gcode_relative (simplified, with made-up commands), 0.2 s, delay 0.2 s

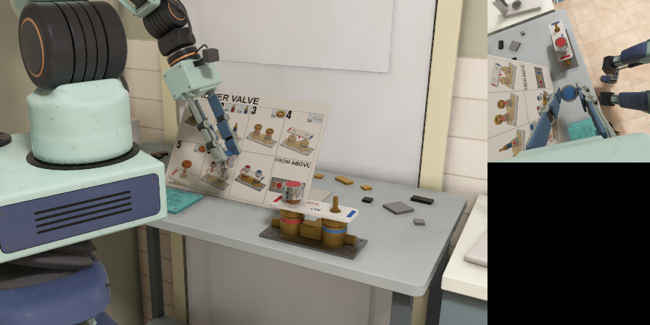R 354 149 144, 18 -45 -87, -93 -38 0, 37. Base. Camera -193 -702 450, 54 78 -31, 82 -57 -1

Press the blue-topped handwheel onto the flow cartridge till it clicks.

G91 G1 X15.2 Y-43.6 Z5.7 A0.1 B-0.1 C-1.7 S28.3
